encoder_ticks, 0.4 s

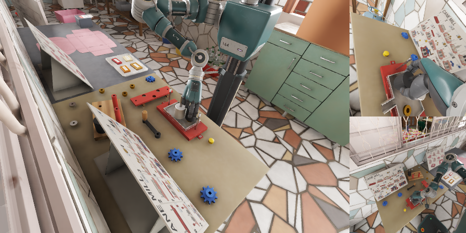R joints 95 28 -119 129 35 -60 88, 404 49 84, 1 -1 -100, 82 57 0, 42, tips 15 18 124, 24 74 125, 6 75 125, -10 43 56, -22 42 51. Torso joints 710. Base. Camera 905 317 592, -58 -41 -71, -67 74 11
3134,2364,696,3519,2451,1370,3045,42,15,18,124,24,74,125,6,75,125,-10,43,56,-22,42,51,710,0,0,2048

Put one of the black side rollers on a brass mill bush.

3132,2365,695,3520,2448,1368,3045,27,18,50,115,22,57,121,6,58,120,-10,43,56,-22,42,51,711,0,0,2048
